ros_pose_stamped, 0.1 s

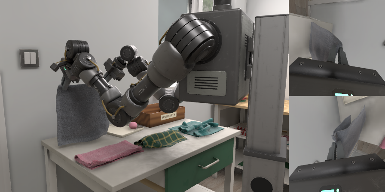R 636 -52 289, 68 16 -71, -73 20 -65, 5. L 692 143 290, 63 -18 -76, 72 -21 66, 10. Base. Camera -159 886 410, 50 -85 -15, -86 -51 0
right_pose: {position: {x: 0.6364, y: -0.0518, z: 0.2891}, orientation: {x: -0.606, y: 0.700, z: -0.177, w: 0.334}}
right_gripper: {position: 0.0049}
left_pose: {position: {x: 0.6917, y: 0.1433, z: 0.2898}, orientation: {x: 0.750, y: 0.562, z: 0.212, w: 0.278}}
left_gripper: {position: 0.0096}
base: {forward: 0.0000, left: 0.0000, turn_left: 0.000}

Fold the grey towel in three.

right_pose: {position: {x: 0.6361, y: -0.0519, z: 0.2891}, orientation: {x: -0.605, y: 0.700, z: -0.177, w: 0.334}}
right_gripper: {position: 0.0005}
left_pose: {position: {x: 0.6916, y: 0.1434, z: 0.2898}, orientation: {x: 0.750, y: 0.562, z: 0.212, w: 0.278}}
left_gripper: {position: 0.0048}
